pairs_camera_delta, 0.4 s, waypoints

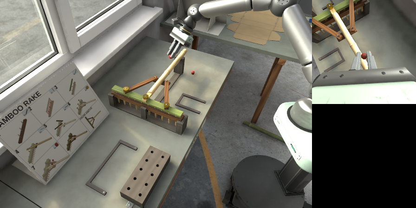R 76 -248 1212, -49 80 34, -56 -59 58, 16. Camera 878, 0 -69 -72

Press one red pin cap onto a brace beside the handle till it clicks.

position x=-56 y=+57 z=-48 rotation rx=+0.0 ry=-1.2 rz=-1.0 grip=-16
